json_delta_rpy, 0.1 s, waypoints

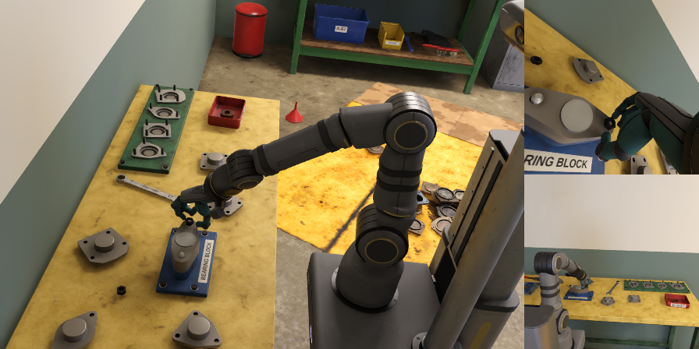R 456 -50 69, 2 -1 -100, 90 -43 2, 16, tips 14 20 90, 14 59 91, 5 37 62. Base. Camera 350 812 836, -3 -81 -58, -99 -4 11

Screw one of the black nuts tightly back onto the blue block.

{"arm": {"position": {"x": 1.4, "y": -0.8, "z": 1.6}, "rotation": {"roll": -0.1, "pitch": -0.6, "yaw": 23.0}, "grip": 0.20, "thumb": {"thumb_x": -0.3, "thumb_y": 0.0, "thumb_z": 0.1}, "index": {"index_x": -0.2, "index_y": 0.1, "index_z": 0.0}, "middle": {"middle_x": 0.0, "middle_y": 0.0, "middle_z": 0.1}}, "base": {"forward": 0.0, "left": 1.1, "turn_left": 0.0}}
